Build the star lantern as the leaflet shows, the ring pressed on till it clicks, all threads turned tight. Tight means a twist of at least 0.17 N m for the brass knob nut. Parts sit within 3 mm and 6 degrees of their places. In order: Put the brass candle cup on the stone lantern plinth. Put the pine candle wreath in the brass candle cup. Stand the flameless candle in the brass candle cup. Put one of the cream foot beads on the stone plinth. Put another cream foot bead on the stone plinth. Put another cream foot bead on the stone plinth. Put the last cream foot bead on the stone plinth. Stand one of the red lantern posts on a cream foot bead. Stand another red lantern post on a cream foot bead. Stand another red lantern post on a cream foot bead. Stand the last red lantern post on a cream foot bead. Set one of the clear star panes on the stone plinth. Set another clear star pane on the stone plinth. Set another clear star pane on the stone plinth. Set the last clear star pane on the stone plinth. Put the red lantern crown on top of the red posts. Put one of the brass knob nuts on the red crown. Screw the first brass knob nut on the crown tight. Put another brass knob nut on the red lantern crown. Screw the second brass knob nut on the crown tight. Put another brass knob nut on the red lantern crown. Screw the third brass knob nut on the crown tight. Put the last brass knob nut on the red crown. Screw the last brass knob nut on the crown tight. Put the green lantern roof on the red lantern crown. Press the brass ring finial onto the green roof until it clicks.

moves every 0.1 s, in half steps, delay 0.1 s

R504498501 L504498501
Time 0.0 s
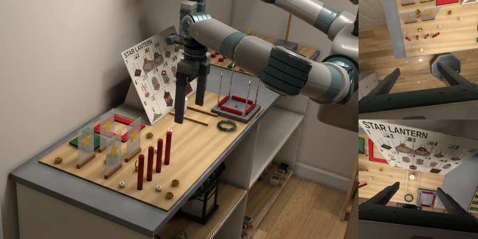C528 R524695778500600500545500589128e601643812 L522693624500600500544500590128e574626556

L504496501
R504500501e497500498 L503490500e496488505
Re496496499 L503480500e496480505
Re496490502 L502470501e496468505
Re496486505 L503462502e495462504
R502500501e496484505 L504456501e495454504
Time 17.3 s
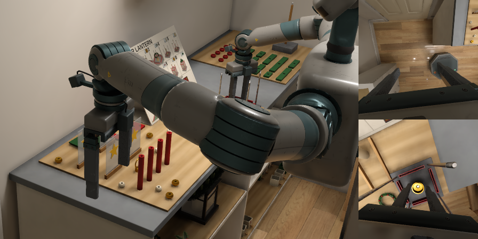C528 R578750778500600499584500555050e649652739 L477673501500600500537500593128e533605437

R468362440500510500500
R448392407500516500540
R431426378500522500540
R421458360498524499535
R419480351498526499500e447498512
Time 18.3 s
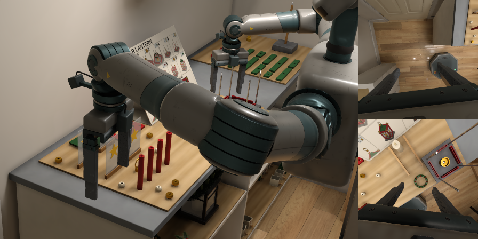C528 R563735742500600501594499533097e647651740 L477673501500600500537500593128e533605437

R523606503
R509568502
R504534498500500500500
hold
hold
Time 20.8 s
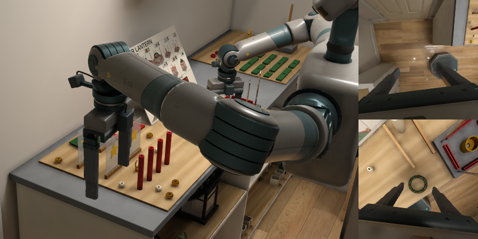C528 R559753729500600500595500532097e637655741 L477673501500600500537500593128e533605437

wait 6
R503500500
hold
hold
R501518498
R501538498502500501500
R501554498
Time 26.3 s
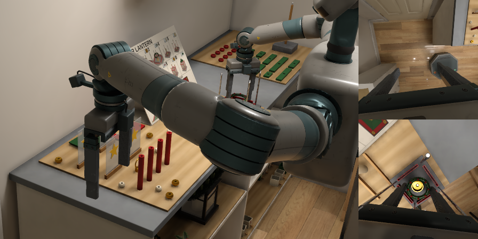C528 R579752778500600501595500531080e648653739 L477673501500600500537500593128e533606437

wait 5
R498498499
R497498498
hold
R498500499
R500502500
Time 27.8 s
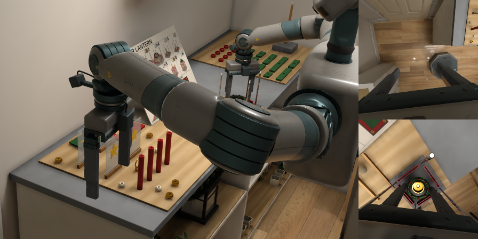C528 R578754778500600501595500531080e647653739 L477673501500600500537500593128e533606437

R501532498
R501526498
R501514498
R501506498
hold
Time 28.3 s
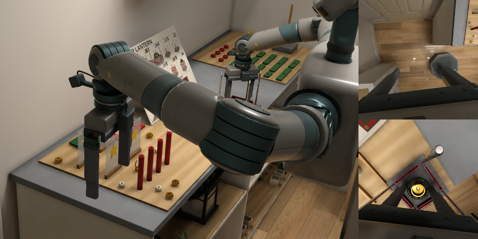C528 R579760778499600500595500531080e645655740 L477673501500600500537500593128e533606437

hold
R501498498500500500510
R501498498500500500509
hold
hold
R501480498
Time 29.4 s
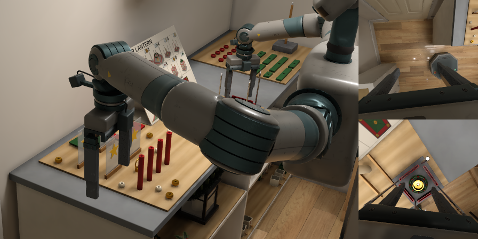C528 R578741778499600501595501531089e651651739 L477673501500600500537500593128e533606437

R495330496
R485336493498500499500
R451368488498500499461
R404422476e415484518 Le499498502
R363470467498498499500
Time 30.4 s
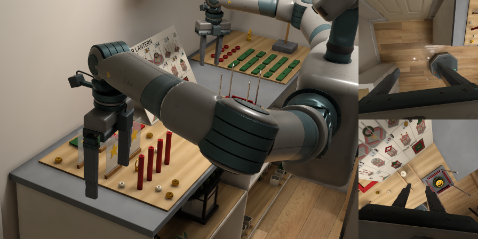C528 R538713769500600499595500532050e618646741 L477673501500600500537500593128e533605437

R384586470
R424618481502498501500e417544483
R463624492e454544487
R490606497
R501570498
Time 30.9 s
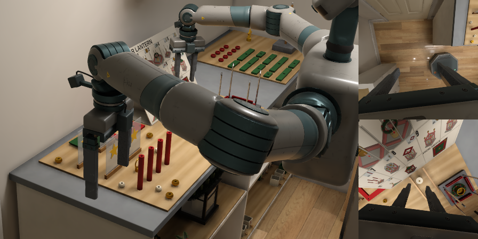C528 R522734766501600500595500532050e601654739 L477673501500600500537500593128e533605436

R503536500
hold
hold
R501498498
hold
hold
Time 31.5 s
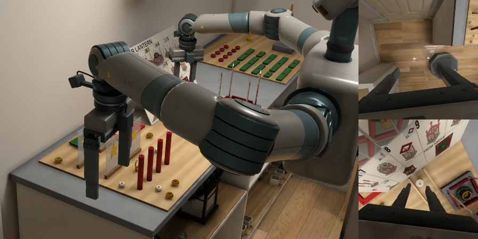C528 R522739765500600500595500533050e601656738 L477673501500600500537500593128e533605436

hold
R506518505
R509540507
R509560507500502500500
R508566503
R503564502
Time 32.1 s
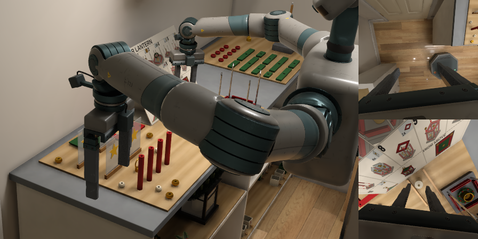C528 R522746767500600500595500532050e600659738 L477673501500600500537500593128e533605436

R503558500
R503546500
R501532498
R501518498
hold
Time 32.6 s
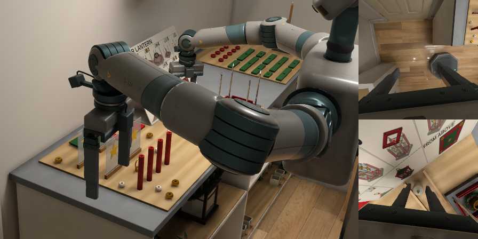C528 R523756767500600500595500532050e599664737 L477673501500600500537500593128e533605436

R503500500
hold
R503498500500500500480
hold
hold
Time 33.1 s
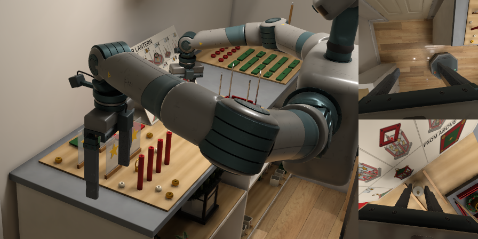C528 R523757767500600500595500532033e599664737 L477673501500600500537500593128e533605436

hold
hold
R501498498500500500497
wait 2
R506472505
R515446514
R540426544499500502500
R564424570
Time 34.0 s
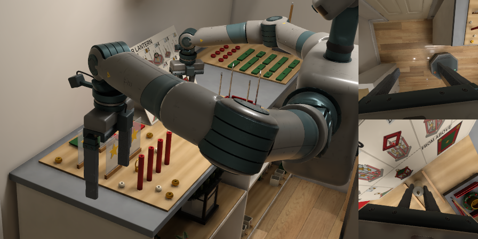C528 R525751769500600500595500532033e601661738 L477673501500600500537500593128e533605436

R589436594497500500500
R602452600
R619464585
R633470560498500499500
R644474521
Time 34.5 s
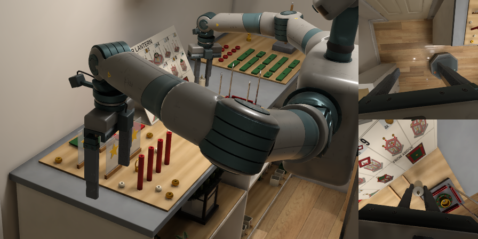C528 R546741787500600498595501532033e615657741 L477673501500600500537500593128e533605436

R649478484498502499500
R644482455
R635490440497500498500
R606504445
R575518459496500499500
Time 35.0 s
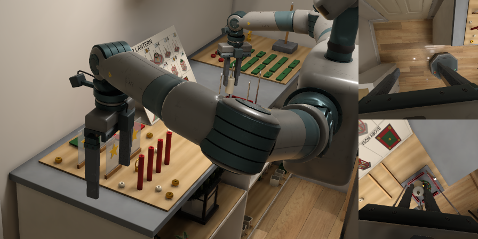C528 R574738781501600498595500532033e645652740 L478673501500600500537500593128e533605437

R538524477
R519522489
R505516494
R502514497
R502508497
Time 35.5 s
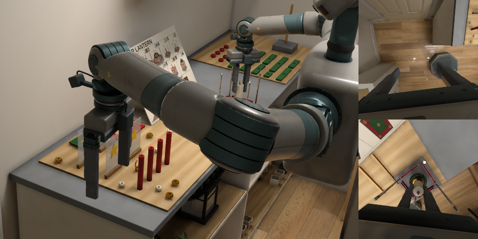C528 R579743778501600496595501531033e649652739 L477673501500600500537500593128e533605437

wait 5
R500496497
hold
hold
hold
hold
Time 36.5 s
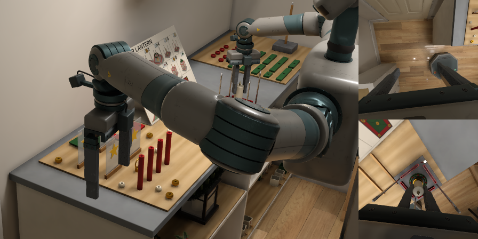C528 R579743778501600496595501531033e649652739 L477673501500600500537500593128e533605437

hold
R500500500
R500502500
hold
R500502497
R500504497
R501506498
R501508498
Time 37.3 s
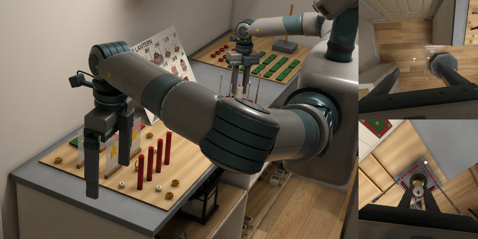C528 R578744778501600496595501531033e648652739 L477673501500600500537500593128e533605437

R501510498
R502512497
R502514497
R502516497503500500500
R501516498
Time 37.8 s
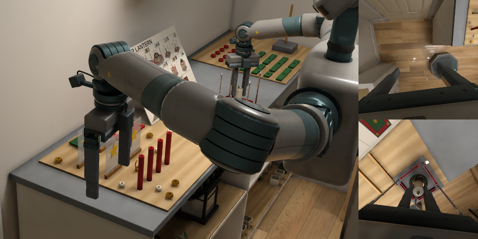C528 R578747778501600496595501531033e648653739 L477673501500600500537500593128e533605437

hold
hold
hold
R501500498500500500509
hold
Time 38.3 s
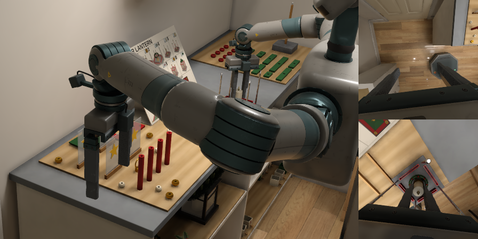C528 R578749778501600497595500531038e647653739 L477673501500600500537500593128e533605437

hold
hold
R501492498
R501468498
R501438498
R497400490500504500500
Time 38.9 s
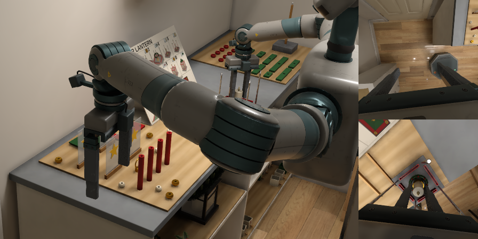C528 R578747778501600497595500531042e648652739 L477673501500600500537500593128e533605437

R493376477500510500500
R479378443500526500500
R462402412500542500500
R440446388501558498500
R421484380501568498500
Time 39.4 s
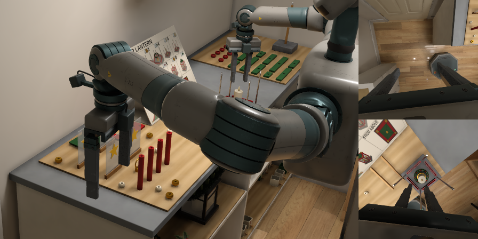C528 R574725769500600498599500516042e652649738 L477673501500600500537500593128e533605437

R406518383500572500500e435508512 Le500498503
R393538394500574500491
R386550406500574500500
R384556412500574500500
R381562418502572501500
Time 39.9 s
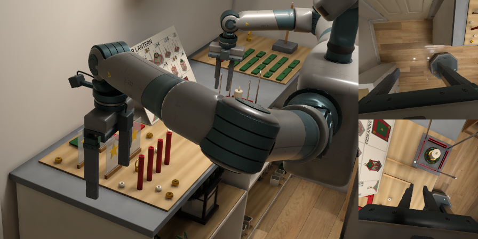C528 R553730747500600499594499465033e635652741 L477673501500600500537500593128e534605437

R382564423502570501500
R381568425502570501500e367530492
R380568429502568501500e363534484
R383566432502566501500
R391560438502562501500
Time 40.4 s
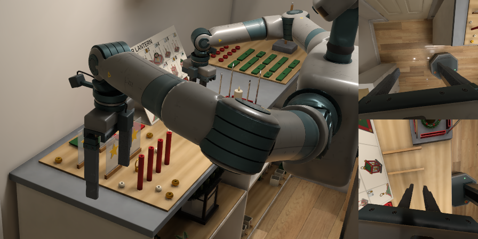C528 R528745731501600500566499424033e608659739 L477673501500600500537500593128e534605437

R414550451500550500500
R440534463500536500500
R468518480
hold
R498500499500502503500
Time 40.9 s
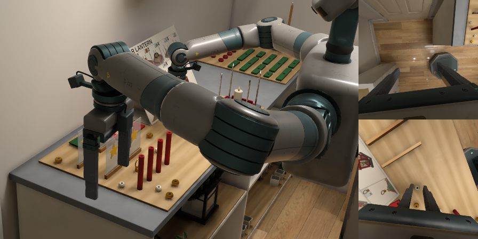C528 R513753723501600500541499409033e594664735 L477673501500600500537500593128e534605437

hold
hold
hold
hold
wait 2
R503498502
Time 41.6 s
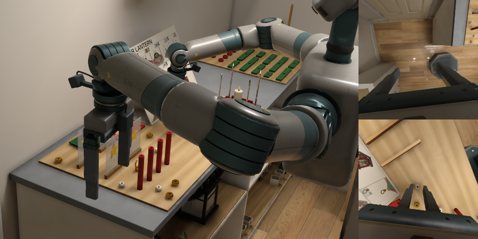C528 R513753723500600500541500409033e594664736 L477673501500600500537500593128e534605437

hold
hold
hold
R503518502
R505538504500502500500
R505554504
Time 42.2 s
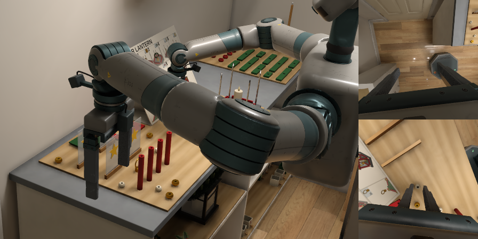C528 R513755723500600500541500409033e594665735 L477673501500600500537500593128e534605437

R504556501
R501546498
R501534498502500501500
R501518498
hold
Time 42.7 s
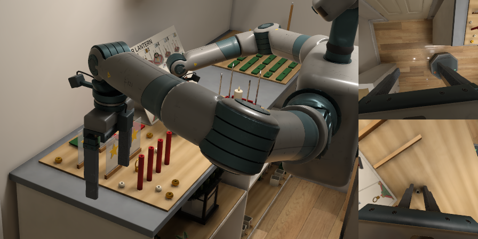C528 R513765723500600500540500408033e593669734 L477673501500600500537500593128e534605437

hold
hold
R502498501500500500484
hold
hold
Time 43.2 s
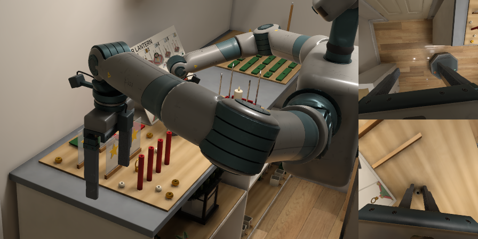C528 R513765723500600500540500408019e593670734 L477673501500600500537500593128e534605437

R503498500
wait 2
R504470501500502500500
R510440503500506500500
R530402513500520500500
R556384523500536500500
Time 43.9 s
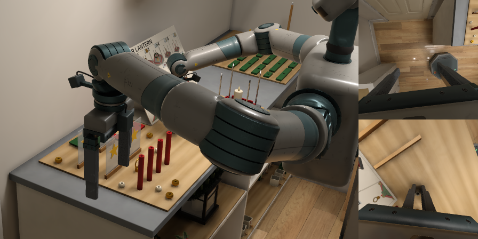C528 R514760724500600501538500408019e596666736 L477673501500600500537500593128e534605437

R587386538500554500500
R610398545500568500500e610448528
R623412553498578499500e624448523
R629420555498584499500
R631422554498586499500
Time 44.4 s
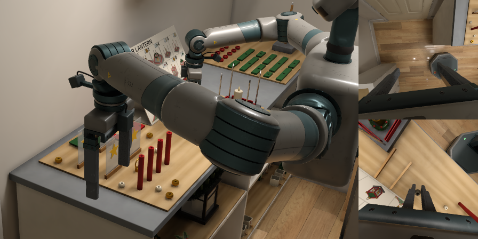C528 R533738732500600501496501400019e620655741 L477673501500600500537500593128e534605437

R631422554498586499500
R631422554498586499500
R632422555498584499500
R632422555500584497500
R632424555500584497500
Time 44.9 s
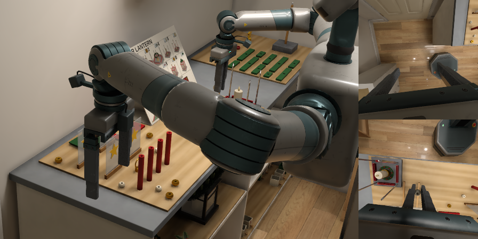C528 R560723744500600500439500421019e648649739 L477673501500600500537500593128e534605437

R631430554500586497500
R628444551498582499500
R597480538500562500500
R563518524501538498500
R528536509501518498500
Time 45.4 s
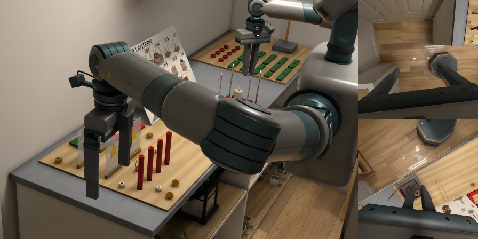C528 R585712754500600499407499464019e668647733 L477673501500600500537500593128e534605437

R508532503
R502522501
R501516498
hold
hold
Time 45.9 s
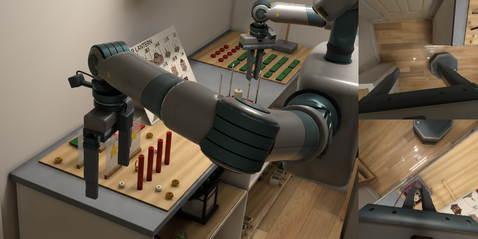C528 R586718755501600499405500469019e668647733 L477673501500600500537500593128e534605437

hold
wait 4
R500498497
hold
hold
hold
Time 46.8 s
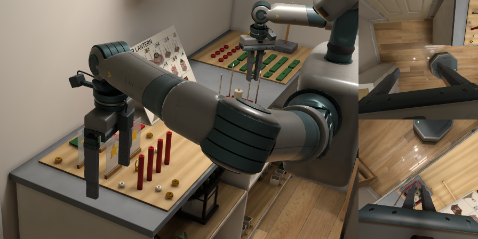C528 R586718755501600499405500469019e668647733 L477673501500600500537500593128e534605437

hold
hold
R504500498
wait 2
R501500498
R501504498
R501508498
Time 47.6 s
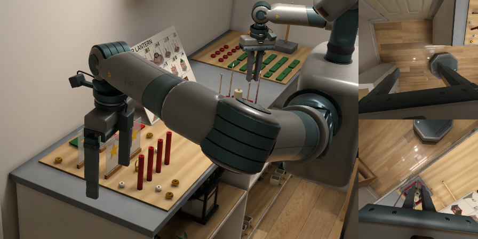C528 R586719755501600499405500469019e668647733 L477673501500600500537500593128e534605437

R501510498
R501510498
R501508498
hold
hold
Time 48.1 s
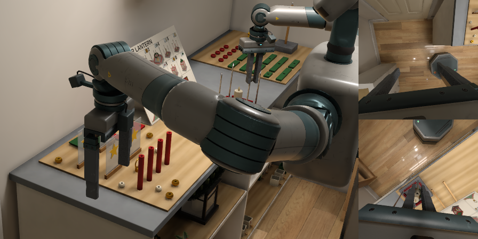C528 R586721755501600499405500469019e668647733 L477673501500600500537500593128e534605437

hold
R501508498
R501520498
R501534498503500502500
R501546498508500503500
R503554500512500507500
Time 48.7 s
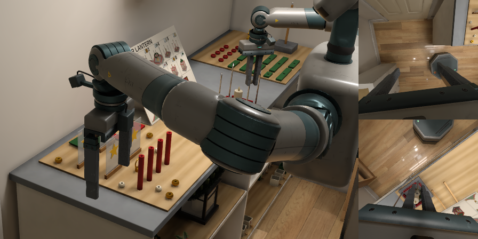C528 R586725755500600500405500469019e668647733 L477673501500600500537500593128e534605437

R501560498515500507500
R503562500518500506500
R501562498518500506500
R501566498514500505500
R501570498512500504500
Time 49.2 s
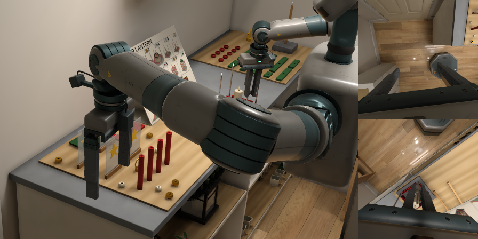C528 R586738755496599511405500469019e669647733 L477673501500600500537500593128e534605437

R501578498
R501580498
R501574498
R501562498
R501544498
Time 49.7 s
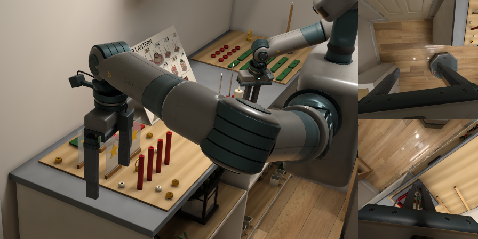C528 R586754755495599515405500469019e664649734 L477673501500600500537500593128e533605437

R501530498
hold
hold
hold
R501498498
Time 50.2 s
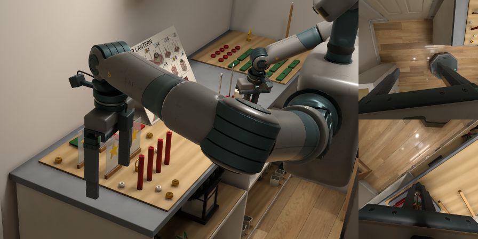C528 R586759755495599515405500469019e663650735 L477673501500600500537500593128e534605437

hold
hold
R501498498500500500509
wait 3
R499484494
R493458487499502502500
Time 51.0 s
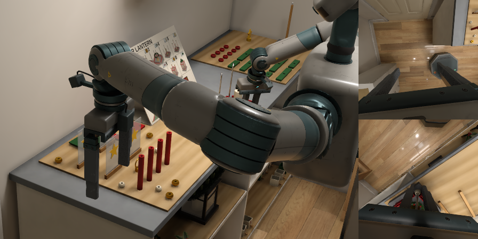C528 R586759754495599515405500469028e663650735 L477673501500600500537500593128e534605437

R478440460497510500500
R459438422496520499500
R435454388496526499500
R417474372494532498500
R404488372494534498505e384526532
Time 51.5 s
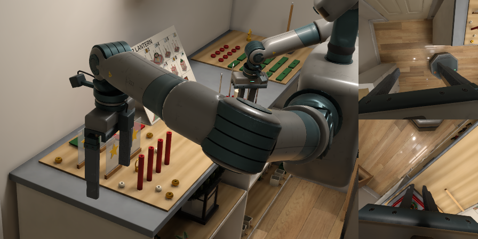C528 R577749739497599513402499482028e658651737 L477673501500600500537500593128e533605437

R394498379494536498500e363526530
R385502388493536499500
R379504395493536499500
R373506399492536501500
R368506402492536501500e335530493
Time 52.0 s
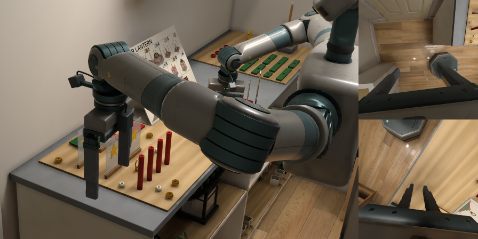C528 R552749716501600509400500508033e627658741 L477673501500600500537500593128e534605437

R364508407493536502500e335526483
R362508410493536502500
R362508413493536502500
R362508413493536502500
R365508416495534504500
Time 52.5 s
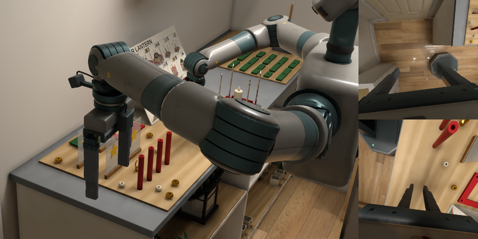C528 R524751698502600504406500533033e595663736 L477673501500600500537500593128e534605437

R369508421495534504500
R386508432495528504500
R412504447496522505500
R446502465498514503500e448508469
R472500484e472502484
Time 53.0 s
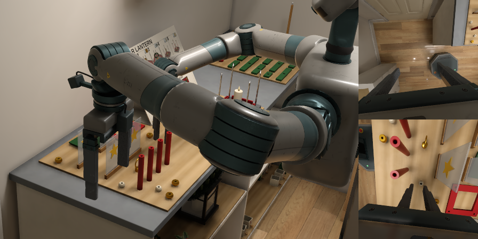C528 R501753684501600500414501551033e574668726 L477673500500600500537500593128e534605437

Re488498493
hold
hold
hold
hold
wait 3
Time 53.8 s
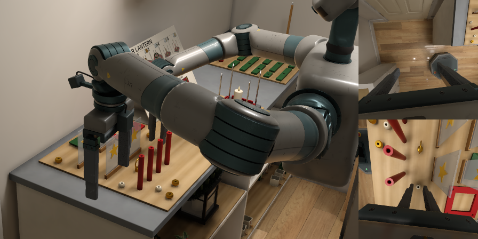C528 R500753683500600500414500552033e572668725 L477673500500600500537500593128e534605437

R505498504
hold
hold
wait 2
R500520500
R500540500
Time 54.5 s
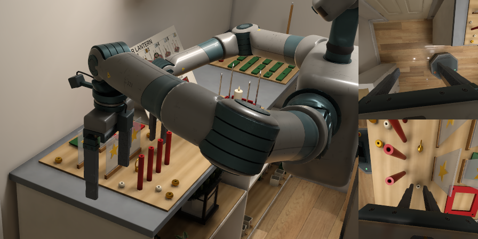C528 R500754684500600500414500552033e573668725 L477673500500600500537500593128e534605437

R500556500
R502556501499502502500
R502544501
R503532502
R502518501
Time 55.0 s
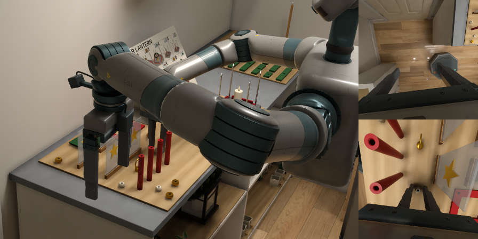C528 R500764684500600500415500552033e572674723 L477673500500600500537500593128e534605437

hold
hold
hold
R503498500500500500484
hold
